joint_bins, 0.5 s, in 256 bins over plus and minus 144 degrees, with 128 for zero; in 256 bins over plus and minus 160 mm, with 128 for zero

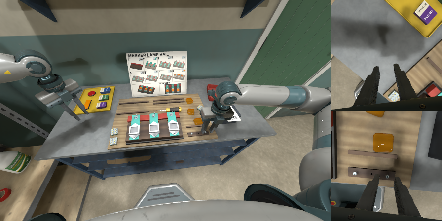R joints 78 59 -86 138 81 -90 81, 417 -266 53, 0 0 -100, -5 -100 0, 34. L joints 116 62 -117 117 -81 81 -78, 517 368 148, 0 0 -100, 78 -62 0, 33. Torso joints 632. Base. Camera 132 -8 574, 65 -7 -76, -11 -99 0

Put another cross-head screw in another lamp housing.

126 128 127 127 126 129 126 46 128 128 128 128 128 128 128 66 128 128 128 128
